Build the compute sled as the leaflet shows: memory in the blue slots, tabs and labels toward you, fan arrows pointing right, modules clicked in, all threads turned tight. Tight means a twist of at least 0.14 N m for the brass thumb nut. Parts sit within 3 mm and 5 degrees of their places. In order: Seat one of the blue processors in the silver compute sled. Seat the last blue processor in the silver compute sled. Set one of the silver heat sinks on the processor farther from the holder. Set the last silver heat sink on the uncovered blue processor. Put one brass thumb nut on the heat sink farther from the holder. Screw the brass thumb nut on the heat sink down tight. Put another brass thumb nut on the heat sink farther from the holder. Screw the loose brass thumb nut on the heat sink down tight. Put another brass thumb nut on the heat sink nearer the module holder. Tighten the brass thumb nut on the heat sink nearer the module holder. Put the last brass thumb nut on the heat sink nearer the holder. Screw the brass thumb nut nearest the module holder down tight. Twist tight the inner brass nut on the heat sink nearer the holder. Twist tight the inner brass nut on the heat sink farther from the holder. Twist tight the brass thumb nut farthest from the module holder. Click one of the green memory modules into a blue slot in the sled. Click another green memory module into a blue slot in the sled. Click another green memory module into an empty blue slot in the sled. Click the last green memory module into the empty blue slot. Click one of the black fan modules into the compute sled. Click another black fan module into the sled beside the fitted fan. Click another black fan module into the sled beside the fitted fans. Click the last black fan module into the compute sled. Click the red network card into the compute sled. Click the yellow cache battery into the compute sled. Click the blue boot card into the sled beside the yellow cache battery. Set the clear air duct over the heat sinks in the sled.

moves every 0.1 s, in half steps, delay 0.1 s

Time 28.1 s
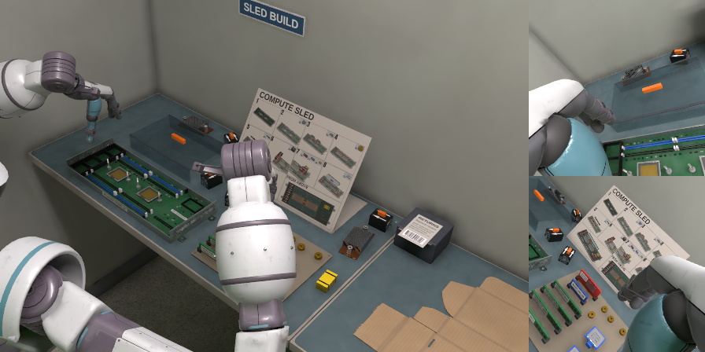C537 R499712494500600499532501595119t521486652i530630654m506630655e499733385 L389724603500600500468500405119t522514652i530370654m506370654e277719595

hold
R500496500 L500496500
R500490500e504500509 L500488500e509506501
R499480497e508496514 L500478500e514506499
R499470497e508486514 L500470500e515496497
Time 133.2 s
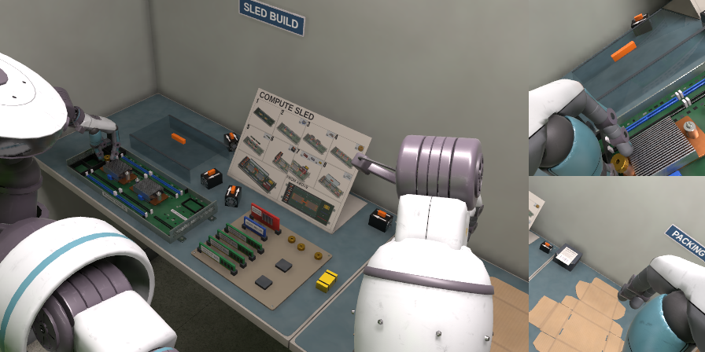C537 R565651402500600499567501574119t521486652i530630654m506630655e527677306 L380768627500600500433500426000t506454653i538429655m509445587e278668545

Lt505507500i495493500
Lt512509500i489492500
Lt514508500i487493500
Lt510503499i490498499
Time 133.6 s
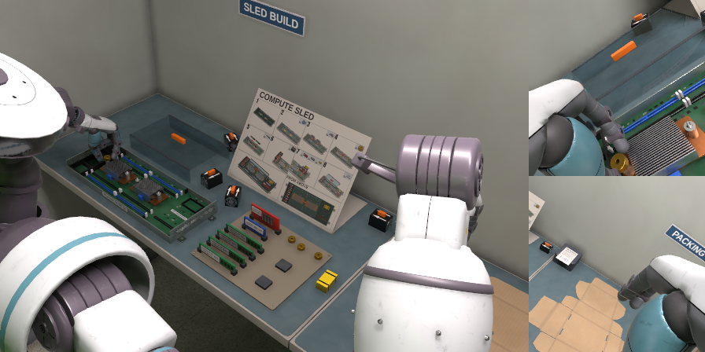C537 R565651402500600499567501574119t521486652i530630654m506630655e527677306 L380768627500600500433500426009t516462653i529420655m509445587e279668545

Lt506495499i495505499
Lt503488498i499512498
Lt502487498i501513498
Lt499489498i502512497
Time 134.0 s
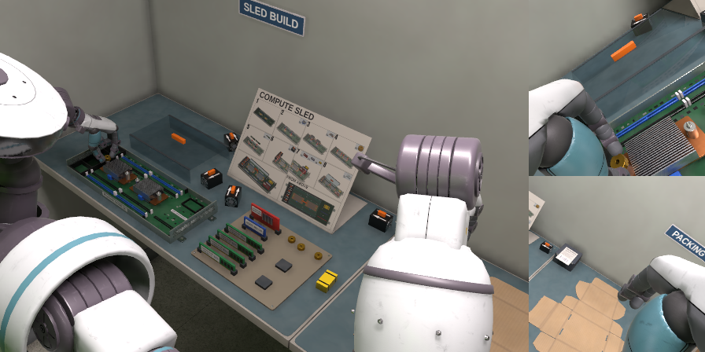C537 R565651402500600499567501574119t521486652i530630654m506630655e527677306 L380768627500600500433500426005t521459653i524423655m509445587e279668545

Lt498489497i503512496
Lt498488497i504512496
Lt497488497i505513496
Lt497487497i505513496
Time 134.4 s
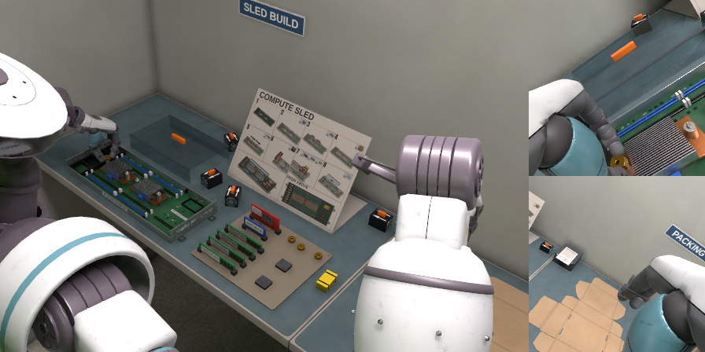C537 R565651402500600499567501574119t521486652i530630654m506630655e527677306 L380768627500600500433500426003t518459653i526424655m509445587e279668545

Lt498486497i504514496
Lt499485498i503514497
Lt500485498i501514497
hold
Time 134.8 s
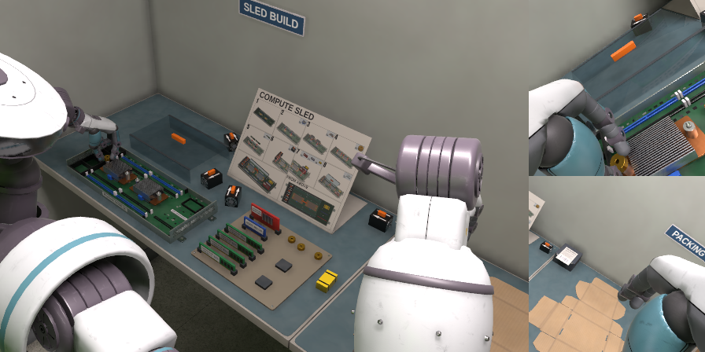C537 R565651402500600499567501574119t521486652i530630654m506630655e527677306 L380767627500600500433500426000t510454653i535429655m509445587e278668545

Lt496499500i503500500
Lt495501500i504498500
Lt497503500i504497500
Lt502506500i498494500
